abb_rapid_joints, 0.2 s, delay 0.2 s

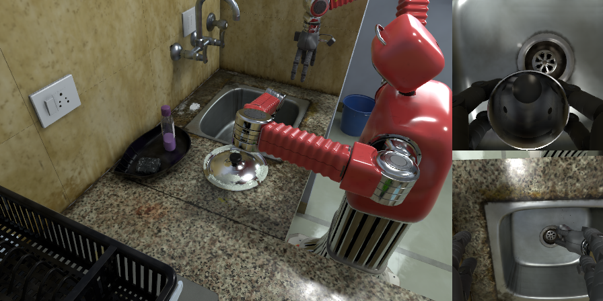R joints 2 147 20 120 -36 70 124, 388 -266 1060, 0 0 -100, 0 100 0, 126, tips 18 -74 147, 18 74 147, -18 74 147, -18 -74 147. L joints 100 1 -105 91 -103 73 -5, 498 -107 774, 23 -3 -97, -15 -99 0, 51, tips 19 34 146, 18 -33 146, -18 -33 146, -18 34 146. Torso joints 320. Camera 192 880 1607, 31 -69 -65, -91 -42 3
T_ROB_R: MoveAbsJ [2.2,146.7,20.3,120.1,-35.5,70.4,124.0], vmax, fine, tool0;
T_ROB_R: g_MoveTo 126.1;
T_ROB_R: Set_thumb [18.4,-73.8,146.7];
T_ROB_R: Set_index [18.4,73.6,146.7];
T_ROB_R: Set_middle [-18.4,73.6,146.7];
T_ROB_R: Set_ring [-18.4,-73.6,146.7];
T_ROB_L: MoveAbsJ [99.5,0.7,-104.9,90.7,-102.5,73.5,-5.5], vmax, fine, tool0;
T_ROB_L: g_MoveTo 51.4;
T_ROB_L: Set_thumb [19.1,34.4,146.0];
T_ROB_L: Set_index [18.4,-33.0,146.1];
T_ROB_L: Set_middle [-18.4,-33.4,146.2];
T_ROB_L: Set_ring [-18.4,34.1,146.2];
Set_torso [320.4];

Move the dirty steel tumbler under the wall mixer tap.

T_ROB_L: MoveAbsJ [96.2,-7.5,-102.5,64.7,-97.3,69.9,-36.6], vmax, fine, tool0;
T_ROB_L: g_MoveTo 36.4;
T_ROB_L: Set_thumb [18.4,14.8,141.0];
T_ROB_L: Set_index [18.4,-2.5,136.6];
T_ROB_L: Set_middle [-18.4,-2.9,136.7];
T_ROB_L: Set_ring [-18.4,3.6,137.2];
